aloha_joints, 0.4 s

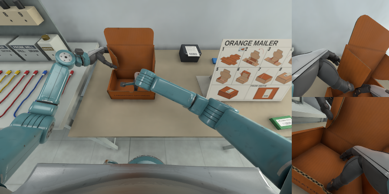R joints 57 6 -67 87 14 -75 74, 544 68 18, 4 24 -97, 100 0 4, 88, tips 15 -5 125, 21 98 126, 4 99 125. L joints 44 28 -15 80 81 -56 18, 627 167 138, 0 -87 -50, -100 5 -8, 76, tips 18 1 124, 21 -90 125, 4 -90 125. Torso joints 259. Base. Head 1 57. Camera 156 1 501, 55 1 -84, 2 -100 0
[0.767, 0.491, -0.270, 1.401, 1.422, -0.975, 0.322, 0.79, 0.018, 0.001, 0.124, 0.021, -0.090, 0.125, 0.004, -0.090, 0.125, 1.003, 0.097, -1.169, 1.524, 0.243, -1.312, 1.292, 0.92, 0.015, -0.005, 0.125, 0.021, 0.098, 0.126, 0.004, 0.099, 0.125, 0.259, 0.000, 0.000, 0.000, 0.017, 0.991]

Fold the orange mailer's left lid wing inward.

[0.855, 0.418, -0.303, 1.248, 1.409, -0.957, 0.258, 0.75, 0.016, -0.004, 0.124, 0.021, -0.090, 0.125, 0.004, -0.090, 0.125, 0.988, 0.095, -1.179, 1.501, 0.234, -1.292, 1.298, 0.79, 0.015, 0.005, 0.126, 0.021, 0.091, 0.127, 0.004, 0.095, 0.125, 0.259, 0.000, 0.000, 0.000, 0.017, 0.991]
